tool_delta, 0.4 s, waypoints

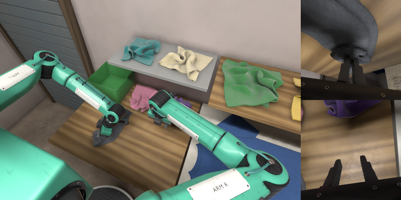R 48 682 434, 7 99 14, 90 0 -43, 41. L -282 772 428, -56 83 -7, 9 -2 -100, 7. Base. Camera 808, -1 75 66, 100 1 0

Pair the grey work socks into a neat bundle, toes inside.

R500500500 L502500501501509500499 B500500500
